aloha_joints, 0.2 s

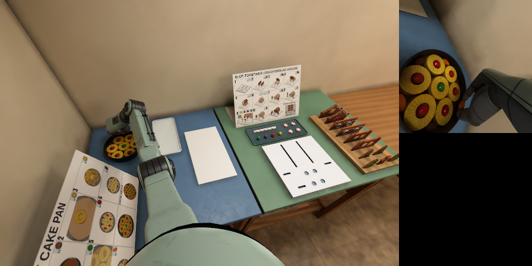R joints -28 49 47 35 -67 -95, 723 466 56, 45 15 -88, -32 95 0, 12, tips 20 34 149, 21 76 151, 8 53 82, -13 50 74. Torso joints 668. Base. Camera 109 6 766, 67 5 -74, 7 -100 0
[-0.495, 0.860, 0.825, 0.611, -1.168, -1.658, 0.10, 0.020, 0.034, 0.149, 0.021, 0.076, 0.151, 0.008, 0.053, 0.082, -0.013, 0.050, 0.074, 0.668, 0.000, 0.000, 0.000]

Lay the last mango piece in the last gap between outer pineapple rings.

[-0.494, 0.864, 0.793, 0.619, -1.144, -1.678, 0.00, 0.020, 0.040, 0.148, 0.021, 0.071, 0.150, 0.008, 0.053, 0.083, -0.013, 0.050, 0.074, 0.668, 0.000, 0.000, 0.000]
